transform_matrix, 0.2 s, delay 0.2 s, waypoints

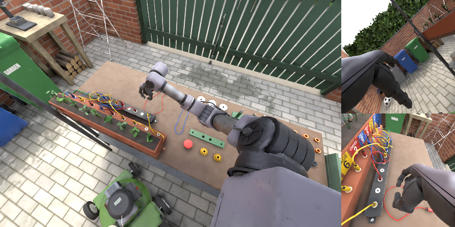R 538 -421 124, -15 35 -93, 93 -28 -25, 6, tips 15 32 108, 22 61 109, 5 43 74, -11 40 66, -27 37 59. L 416 322 138, 55 1 -83, -82 16 -54, 96, tips 15 12 123, 26 -105 124, 5 -106 125, -16 -106 122, -40 -102 103. Base. Head -63 60. Camera 190 -59 782, 23 -44 -87, -89 -45 0
right matrix: 0.343 0.928 -0.145 0.538 0.896 -0.278 0.346 -0.421 0.281 -0.249 -0.927 0.124; gripper: 0.006; thumb: 0.015 0.032 0.108; index: 0.022 0.061 0.109; middle: 0.005 0.043 0.074; ring: -0.011 0.040 0.066; little: -0.027 0.037 0.059
left matrix: -0.131 -0.824 0.552 0.416 -0.986 0.164 0.010 0.322 -0.098 -0.543 -0.834 0.138; gripper: 0.096; thumb: 0.015 0.012 0.123; index: 0.026 -0.105 0.124; middle: 0.005 -0.106 0.125; ring: -0.016 -0.106 0.122; little: -0.040 -0.102 0.103
base: 0.000 0.000 0.000
head: -1.099 1.051

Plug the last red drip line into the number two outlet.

right matrix: 0.326 0.935 -0.141 0.539 0.945 -0.320 0.067 -0.467 0.018 -0.156 -0.988 0.113; thumb: 0.015 0.032 0.109; index: 0.021 0.061 0.110; middle: 0.005 0.044 0.074; ring: -0.012 0.040 0.065; little: -0.027 0.038 0.059
left matrix: -0.131 -0.824 0.551 0.416 -0.986 0.164 0.010 0.322 -0.099 -0.543 -0.834 0.138
head: -1.085 1.049
